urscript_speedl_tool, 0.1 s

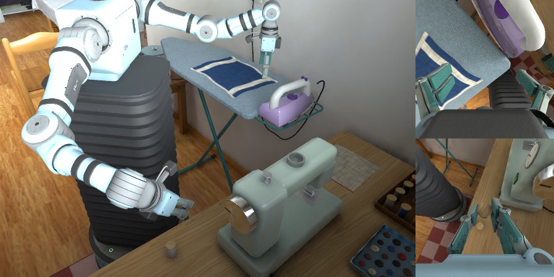R -71 621 546, 36 78 51, 81 1 -59, 26. L 226 557 1185, 0 100 0, -15 0 -99, 120. Camera 819, 0 60 80, 100 0 0

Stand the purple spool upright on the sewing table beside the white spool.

speedl(in_tool([-0.231, -0.091, 0.025, -0.07, 0.04, 0.19]), a=5) # right
rq_move(212) # right
speedl(in_tool([0.000, 0.000, 0.000, 0.00, 0.00, 0.00]), a=5) # left
rq_move(0) # left
